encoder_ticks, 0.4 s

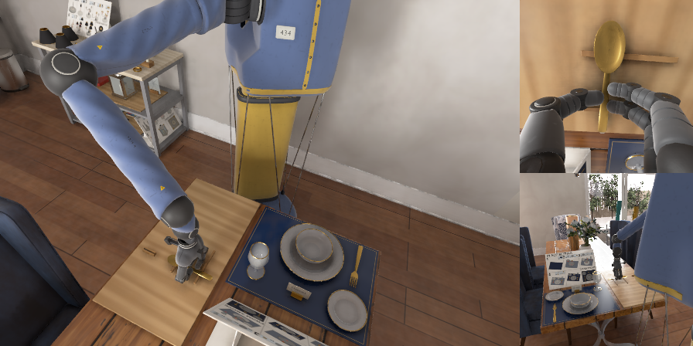R joints 76 54 -115 96 -54 -12 -17, 664 -425 781, 0 0 -100, -84 55 0, 4, tips 0 -15 159, 15 11 160, -15 12 160. Torso joints 888. Camera 1159 -369 1758, -68 20 -70, 18 98 10
2916,2659,734,3136,1433,1916,1860,4,0,-15,159,15,11,160,-15,12,160,888

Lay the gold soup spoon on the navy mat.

2930,2667,737,3162,1417,1912,1853,0,0,-11,156,15,9,159,-15,9,159,888
